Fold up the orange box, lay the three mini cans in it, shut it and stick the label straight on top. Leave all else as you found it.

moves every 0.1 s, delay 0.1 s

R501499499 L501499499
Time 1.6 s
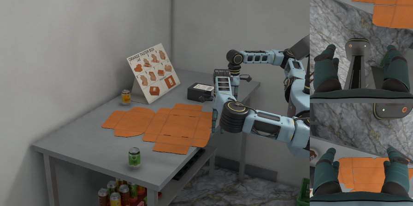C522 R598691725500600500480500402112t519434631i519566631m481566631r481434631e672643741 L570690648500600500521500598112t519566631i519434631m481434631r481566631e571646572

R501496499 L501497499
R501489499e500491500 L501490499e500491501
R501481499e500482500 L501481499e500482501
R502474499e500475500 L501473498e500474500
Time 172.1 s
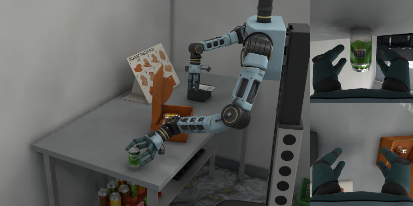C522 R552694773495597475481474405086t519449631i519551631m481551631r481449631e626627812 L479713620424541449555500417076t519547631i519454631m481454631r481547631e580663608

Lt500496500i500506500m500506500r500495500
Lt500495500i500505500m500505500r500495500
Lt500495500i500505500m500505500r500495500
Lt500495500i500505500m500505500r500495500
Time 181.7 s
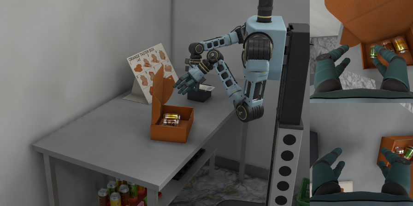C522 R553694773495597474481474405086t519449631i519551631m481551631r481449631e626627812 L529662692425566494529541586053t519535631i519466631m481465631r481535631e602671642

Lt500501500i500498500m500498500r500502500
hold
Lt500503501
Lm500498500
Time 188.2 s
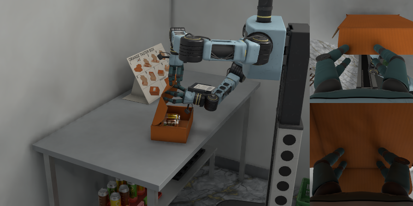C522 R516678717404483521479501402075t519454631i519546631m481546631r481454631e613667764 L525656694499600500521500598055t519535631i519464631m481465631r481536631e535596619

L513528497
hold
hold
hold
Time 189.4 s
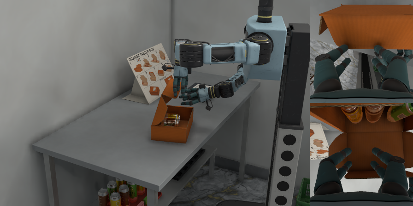C522 R537689724407534517481497402043t519470631i519530631m481530631r481470631e628665776 L529669694500600499521501598057t518536630i519462631m481465631r481536631e535602619

R532509542482492448500i500494499m500494499r500506499 L475526506t500500501
R527504547482491451500t500513497i500478494m500479494r500521494 L484509504t500500501
R520501551482491456500t500504499i500492498m500493498r500508498 L496490500i500502501
R508497559479491468500t500498501i500504501m500504501r500497501 L505474498
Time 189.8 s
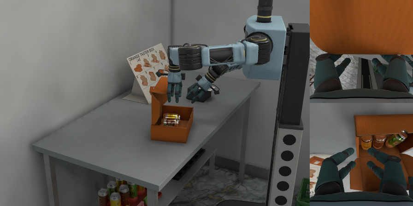C522 R547694738441580498486488402022t519480630i519518629m481518629r481482629e631653794 L523676696501600500521500598055t519536631i519465631m481465631r481536631e535606622

R495494565475492479500 L508469497i500499500
R479490567472494487500m500507502 L517478495i500499500
R465487564471496491500 L526488491e502492490
R451485554472497493500i500501500 L531496487500499500500e502495487
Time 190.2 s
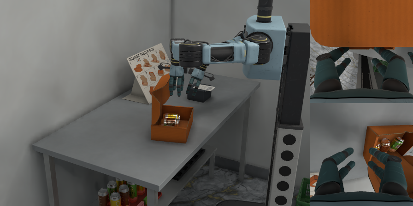C522 R546693758466589470490465407034t519475631i519525631m481525631r481476631e631633810 L526667695500600500521500598055t519536631i519465631m481465631r481536631e535602620

R444485539473497493500e459527485 L526494483501498500500e504494483
R441485519475496493500 L513481479505492499500
R442487502477496492500 L498467475508486499500
R448487482479495492500 L483460469512478499500
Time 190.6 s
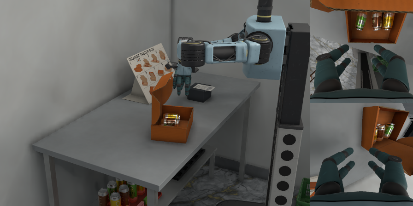C522 R528688770475578443488439422034t519475631i519525631m481525631r481475631e620637807 L534664690499600503517497599055t519536631i519465631m481465631r481536631e536600614

R457490469482495492500 L471463465514473499500
R473493470488497495500 L460476464514470499500
L451490465513469498500
R497498493499500499500 L442507469512467497500
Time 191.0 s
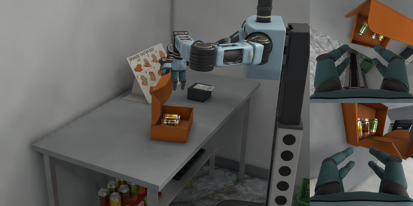C522 R514685762484567428486426434034t519475631i519525631m481525631r481475631e600643797 L523653679497598518486482597055t519536631i519465631m481465631r481536631e544598597

L437520473512466495500
L436534478511465493500
L438544484510465492500
L449553495509466490500e488519518
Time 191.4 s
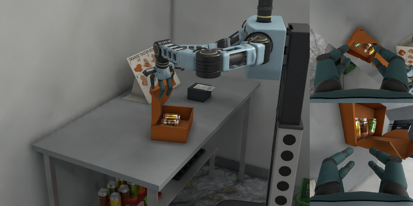C522 R514685761485567427486426434034t519475631i519525631m481525631r481475631e599643795 L503660671495595530449472582055t519536631i519465631m481465631r481536631e548603590

L463556504508468489500
L479542508505477492500
L492523506503487496500
L498507503501495499500
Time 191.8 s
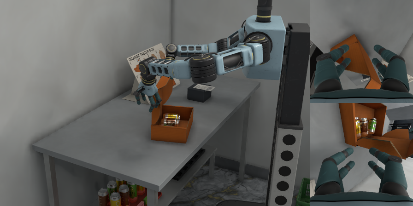C522 R513685761485567428486426434034t519475631i519525631m481525631r481475631e599643795 L490676671495593536423474558055t519536631i519465631m481465631r481536631e545609596

L501501501
hold
hold
L501500500
R501499498 L503500500
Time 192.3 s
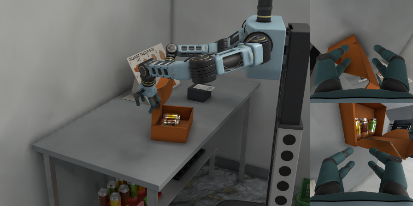C522 R514685761485567428486426434034t519475631i519525631m481525631r481475631e599643795 L490677671495593536421474556055t519536631i519465631m481465631r481536631e544610597

R501499490500501501500 L510499505
R502498482500502501500 L518498510500499500500
R510499477500507500500 L524498514
R518500476499510500500 L524500516500499500500
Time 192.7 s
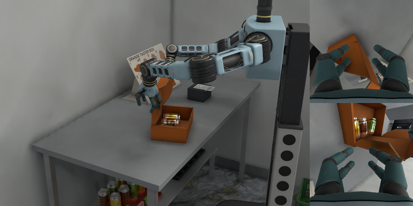C522 R513685759484567428485426435034t519475631i519525631m481525631r481475631e599643795 L492677673494593536421474556055t519536631i519465631m481465631r481536631e545610596

R519500474497512501500 L521501519
R515500473496510502500 L518501520
R513503479495507502500 L520501514
R514507487495504502500i500503501 L522503504
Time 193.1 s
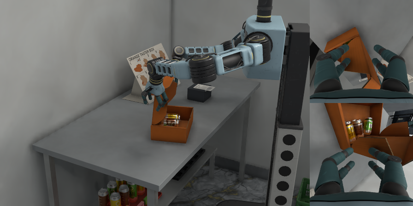C522 R518685751475566429478425438032t519475631i519523631m481525631r481475631e609646798 L499677679494593536421474555055t519536631i519465631m481464631r481536631e544610597

R518511493496501501500i500504501 L524507497
R520514495 L524512494
R520516496i500504501 L523517495
R518517496i500504501 L520520496m500500501
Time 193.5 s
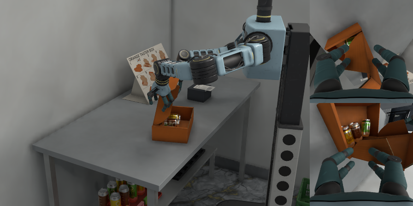C522 R523688747471562427477422442033t519475631i519524631m481525631r481475631e615648798 L506679680494593536421473555055t519536631i519465631m481465631r481536631e546610594

R517518496i500504501 L516522497
R516519497500500500500i500504501 L513524497r500499501
R515520497 L510525497r500498501
R514521498 L507525498r500497501
